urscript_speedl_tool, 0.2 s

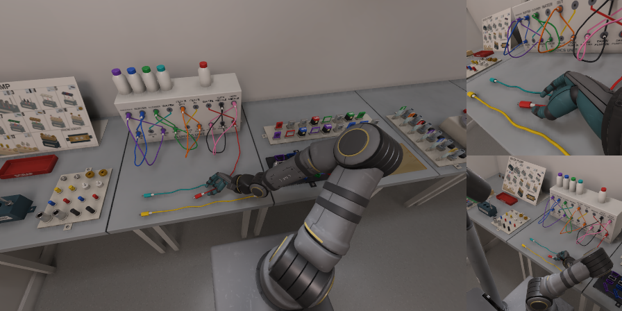R -92 643 358, -75 59 -29, -31 7 95, 13, tips 13 21 104, 13 58 106, 6 36 62. Base. Head -10 51. Camera 675, 0 78 63, 100 0 0

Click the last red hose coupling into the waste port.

speedl(in_tool([0.006, 0.003, 0.053, 0.07, -0.01, -0.05]), a=5)
rq_move(229)
set_thumb([0.000, 0.001, 0.000])
set_index([0.000, -0.001, 0.000])
set_middle([0.000, 0.000, 0.000])
set_base([0.000, 0.000, 0.00])
set_head([0.00, 0.00])
